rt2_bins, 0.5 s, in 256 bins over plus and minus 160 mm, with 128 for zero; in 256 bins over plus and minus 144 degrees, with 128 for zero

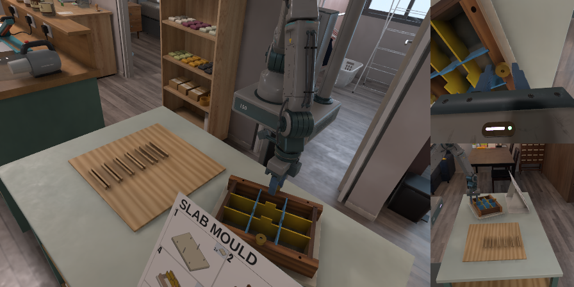R 423 258 892, 0 0 -100, -100 -2 0, 35. Base. Camera 1005 471 1454, -63 -50 -59, -67 74 9

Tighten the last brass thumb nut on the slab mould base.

0 128 128 128 128 128 185 173 128 128 128
